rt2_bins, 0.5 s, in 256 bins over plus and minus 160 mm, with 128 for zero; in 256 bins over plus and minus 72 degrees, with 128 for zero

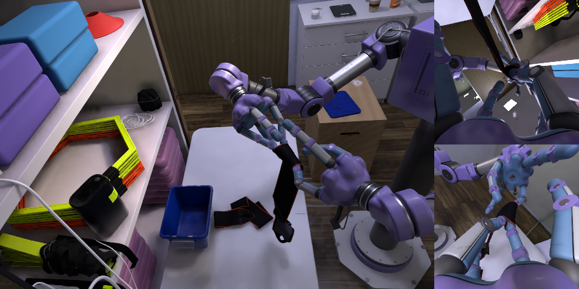R 694 -132 550, 0 92 -40, 93 -15 -35, 0, tips 0 -11 182, 115 0 177, 2 6 182, -115 0 177. L 678 -58 551, 0 -98 -21, 95 7 -30, 23, tips 0 22 179, 146 0 158, 0 -21 179, -145 0 158. Camera 1078 303 1140, -30 -66 -69, -83 54 -15

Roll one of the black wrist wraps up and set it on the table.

0 130 128 129 139 187 112 255 128 128 128 128 128 128 128 128 128 128 128 128 128 128 128 128 128 128 223 128 128 128 128 128 128 128 128 128 128 128 128
